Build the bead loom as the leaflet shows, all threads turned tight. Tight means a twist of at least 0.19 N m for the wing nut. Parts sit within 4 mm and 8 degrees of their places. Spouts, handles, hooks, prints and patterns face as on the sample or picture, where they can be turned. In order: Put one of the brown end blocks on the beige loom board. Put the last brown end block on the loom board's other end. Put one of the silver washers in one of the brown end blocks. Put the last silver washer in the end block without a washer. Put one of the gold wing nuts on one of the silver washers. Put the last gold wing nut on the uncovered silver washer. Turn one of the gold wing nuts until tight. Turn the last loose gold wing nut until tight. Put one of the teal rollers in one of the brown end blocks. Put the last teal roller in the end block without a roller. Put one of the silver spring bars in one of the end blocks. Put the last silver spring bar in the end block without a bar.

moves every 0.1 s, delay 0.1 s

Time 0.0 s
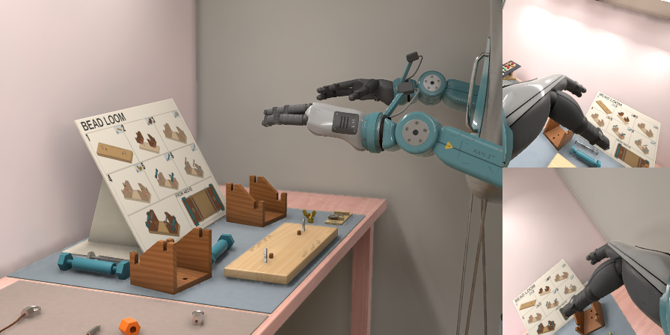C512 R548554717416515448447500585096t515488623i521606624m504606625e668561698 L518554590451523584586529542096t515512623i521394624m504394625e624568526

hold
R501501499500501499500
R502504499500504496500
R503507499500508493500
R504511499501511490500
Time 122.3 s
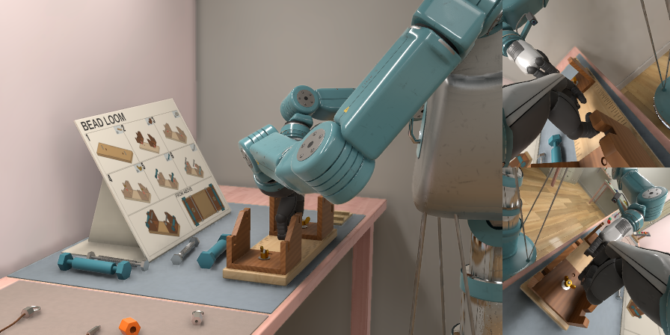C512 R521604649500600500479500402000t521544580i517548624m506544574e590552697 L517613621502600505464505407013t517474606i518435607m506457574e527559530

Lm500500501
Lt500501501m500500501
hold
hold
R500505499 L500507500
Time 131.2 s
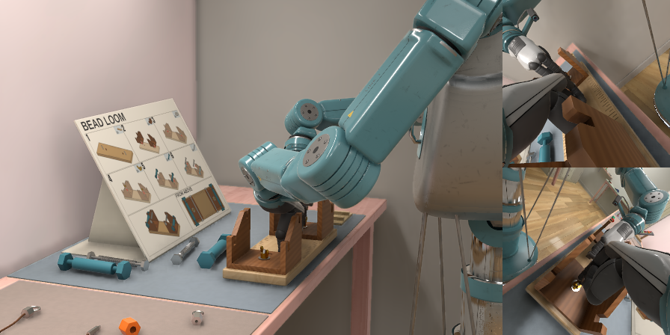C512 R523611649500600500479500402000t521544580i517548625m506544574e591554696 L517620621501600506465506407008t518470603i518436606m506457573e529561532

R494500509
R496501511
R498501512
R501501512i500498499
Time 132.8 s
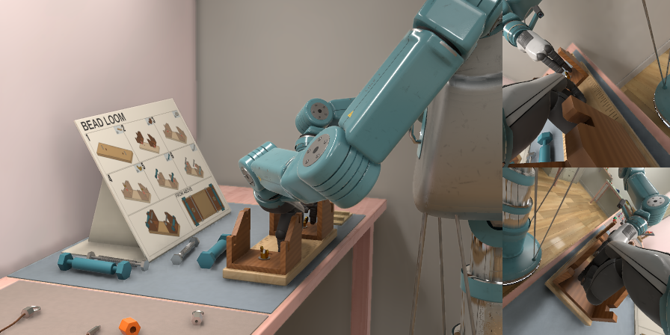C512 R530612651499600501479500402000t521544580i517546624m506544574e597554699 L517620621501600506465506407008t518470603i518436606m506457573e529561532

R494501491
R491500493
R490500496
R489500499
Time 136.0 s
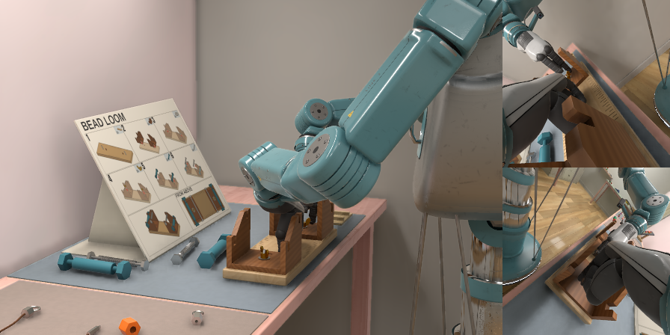C512 R529612652499600501479500402000t521544580i518546624m506544574e597554699 L517620621501600506465506407008t518470603i518436606m506457573e529561532

R496500492
R495500493
R495500494
R495500495
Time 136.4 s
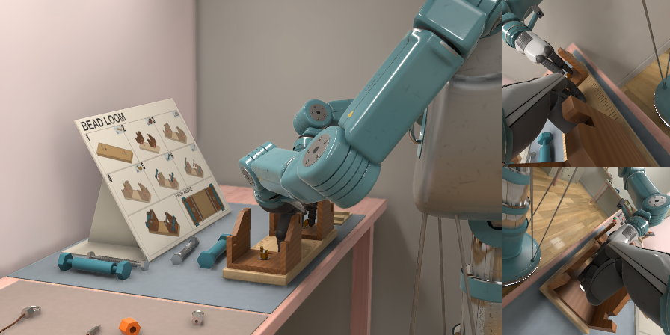C512 R528612649499600500479500402000t521544580i518545623m506544574e596555698 L517620621501600506465506407008t518470603i518436606m506457573e529561532

R496500497
R496501499
Ri498508502
hold
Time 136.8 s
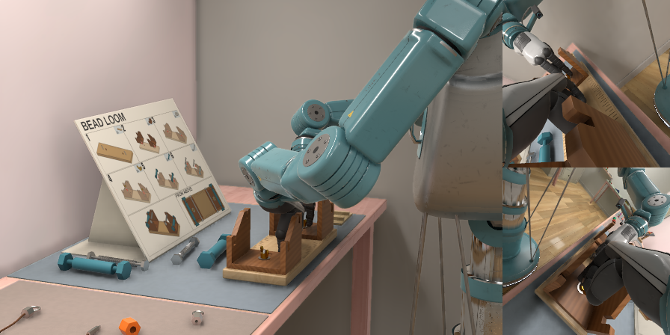C512 R527612648499600500479500402000t521544580i518545623m506544574e595555697 L517620621501600506465506407008t518470603i518436606m506457573e529561532

Ri499506502
Ri498506502
Ri498507502
Ri498508502
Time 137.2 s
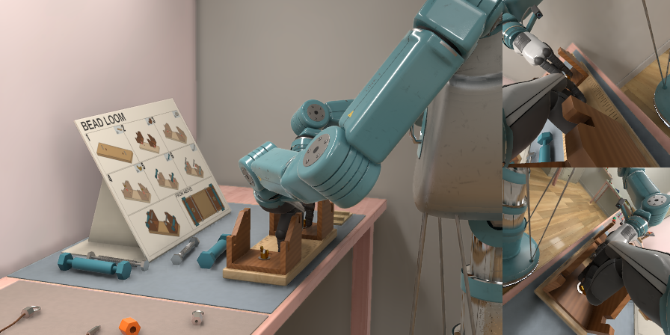C512 R527612648499600500479500402000t521544580i517546624m506544574e595555697 L517620621501600506465506407008t518470603i518436606m506457573e529561532

hold
R499500501 L501508498
R500500502i498508502 L501504498
R501500503 L501499498
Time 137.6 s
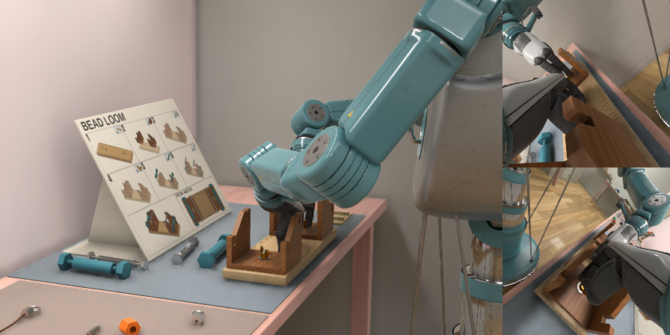C512 R527612649499600500479500402000t521544580i517548625m506544574e595555697 L517620621502600505465506407008t517470603i518436606m506457573e529561532

R501500503 L501494498
R502497503 L501487499t500502502
R503490504 L500480500t500501501i500499501m500500502
R503485504i500501500 L500479500
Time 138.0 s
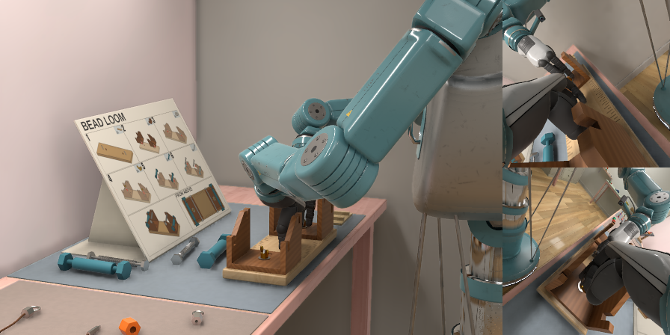C512 R528610650499600500479500402000t521544580i517551625m506544574e596554699 L517615621502600505465506407011t518472606i517434607m506457573e528560530

R501482503i500498499 L499482500
R500486501i500497499 L500489500
R500493500i500501500 L500495500
Ri500502501
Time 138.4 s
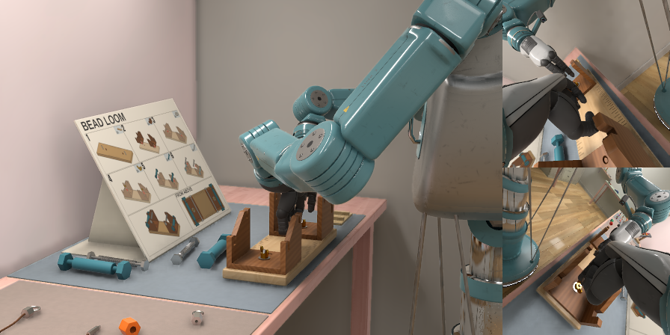C512 R528604650499600500479500402000t521544580i517546624m506544574e596553700 L517610621502600505465506407012t518472607i518433608m506457575e527559529

Ri500502501
hold
hold
hold
hold
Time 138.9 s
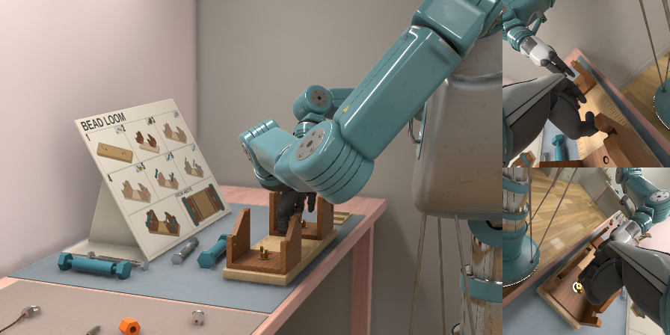C512 R528604650499600500479500402000t521544580i517548625m506544574e596553700 L517610621502600505465506407012t518472607i518433608m506457575e527559529

R500495500 L500505500
R499489500 L500509500
R493485501 L501508500
R486487502
R481496502
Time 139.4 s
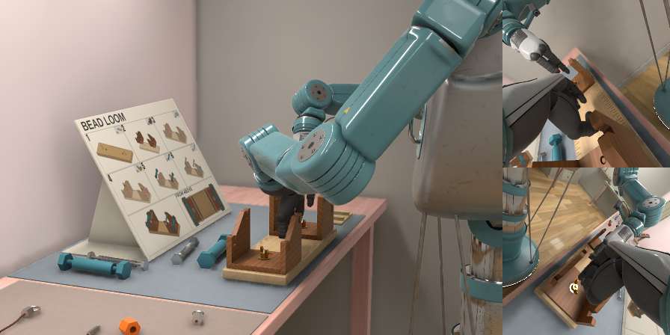C512 R527600651499600500479500402000t521544580i517548625m506544574e594551701 L517612621502600505465506407012t518472607i518433608m506457575e527560530

R481506502
R488513501
R495515501
R500511500
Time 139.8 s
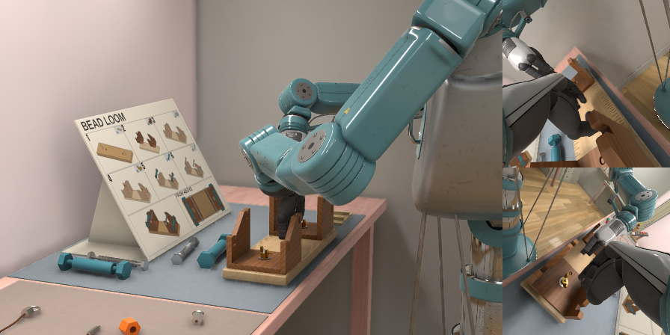C512 R520601651500600500479500402000t521544580i517548625m506544574e589551698 L517612621502600505465506407012t518472607i518433608m506457575e527560530

hold
hold
hold
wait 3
R499506500 L500508500
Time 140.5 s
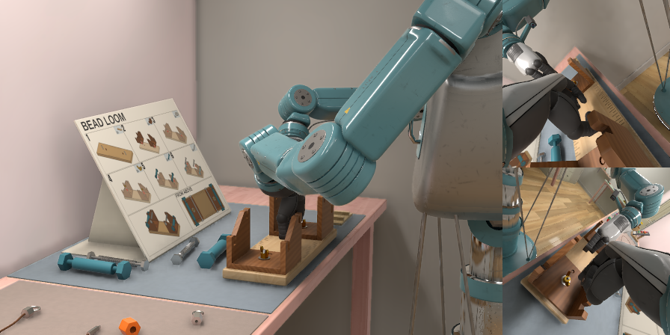C512 R520604651499600500479500402000t521544580i517548625m506544574e590552697 L517612621502600505465506407012t518472607i518433608m506457575e527560530

R498512501 L500515500
R499514500 L500517500
R499512500 L499515501
R500510500 L500513500
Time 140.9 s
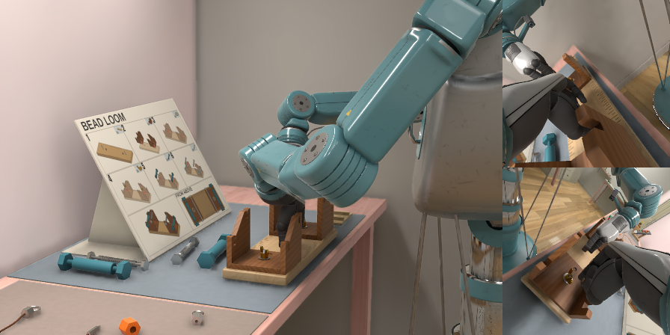C512 R520609651500600500479500402000t521544580i517548625m506544574e589554696 L517618621502600505465506407012t518472607i518433608m506457575e529561531

R500509501 L500510500
R500506504 L500510500
R500503508 L501512500t499501501
L501513500t499502502
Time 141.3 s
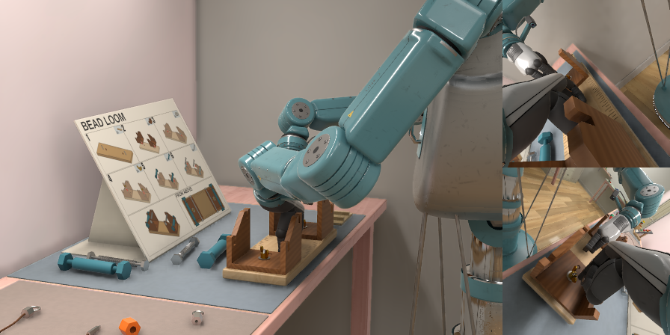C512 R520611652499600500479500402000t521544580i517548625m506544574e589554695 L517620621502600506465506407011t518471605i518434607m506457575e529561532

hold
R499500501 Li499499501
hold
Lt499503504
Li499498502
Lt499504505
R499501502
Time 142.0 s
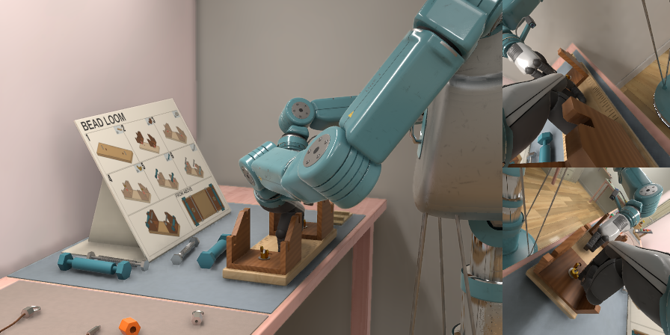C512 R520611654499600500479500402000t521544580i517548625m506544574e590554696 L517620621501600506465506407011t517472604i518435607m506457575e529561532

Lt499504506
Lt499504506i499497503
hold
Lt499505506
Lt499505506i499496502
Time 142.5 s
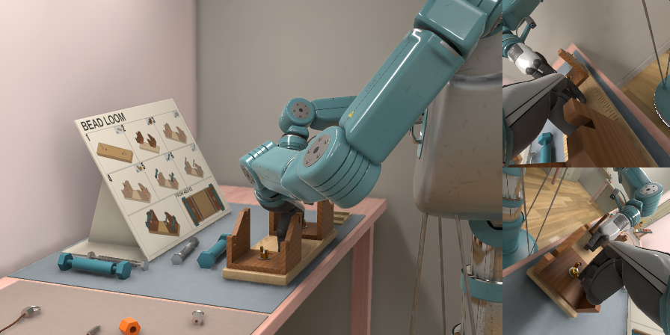C512 R520611654499600500479500402000t521544580i517548625m506544574e590554696 L517620621501600506465506406011t517472605i517434608m506457575e529561532

R500501502
R502501504e502496505 Lt499506507
R504501506e504496506
R504500506
R505501504 Lt498506506
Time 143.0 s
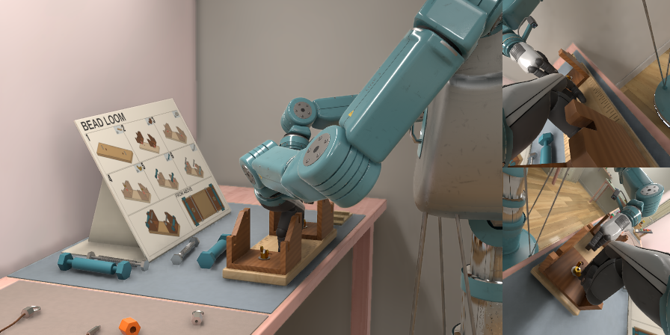C512 R522611655499600500479500402000t521544580i517550625m506544574e591553697 L517619622501600505465506406013t518472606i517432609m506457575e529561532

R505501503i500497499 Li499499501
R505502502
R504502502
R504502501i501495498 Li499500500
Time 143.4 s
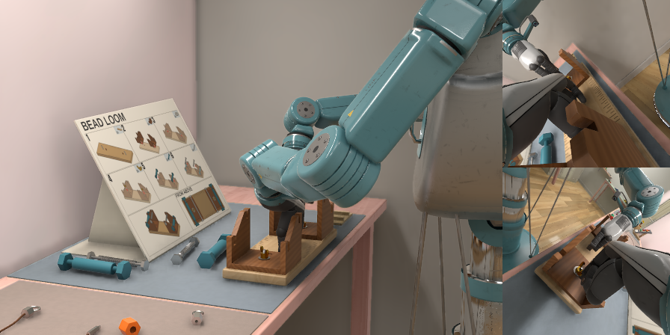C512 R523611656499600500478500402000t521544580i517552626m506544574e593553698 L517619622501600505465505406013t518472607i517432609m506457575e529561532

Ri501494498
R503502501
Ri501493498 Li500501499
hold
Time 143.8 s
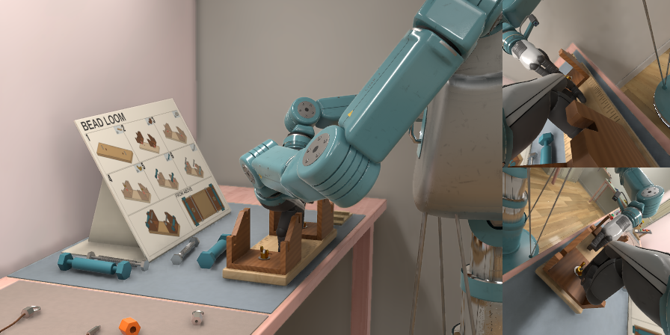C512 R523611656499600500478500402000t521544580i517551626m506544574e593553698 L517619622501600505465505406013t518472607i517432609m506457575e529561532

R502502501i501494498 Lt497508505i500500499
R499502501i501491497
R496501500 L500513497t497509505
R494501498500500499500i501492497 L500510497
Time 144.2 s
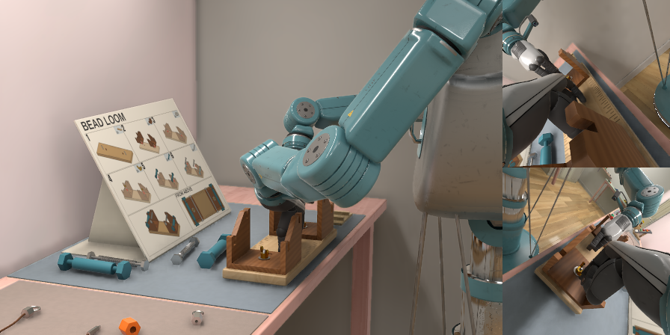C512 R522611656499600500478500402000t521544580i517548625m506544574e592553698 L517619622501600505465505406014t517473606i517432608m506457575e529561532

R492501496 L499505497
R493500494i501497499 L499500496
R495499492i499504501 L498495496t499508504
R498493492i499505502 L499487498
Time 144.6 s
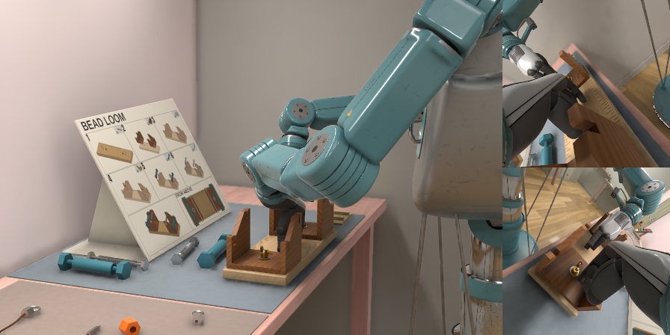C512 R520612654500600500478500402000t521544580i518544623m506544574e589553696 L517618621502600505465505407019t515478610i517432608m506457575e529561531

R499486494i499502501 L500480500t500503500
R500482497 L500479500t502495496
R500483499i500502501 L500485500t502493496
R500490500 L500492500t502494496
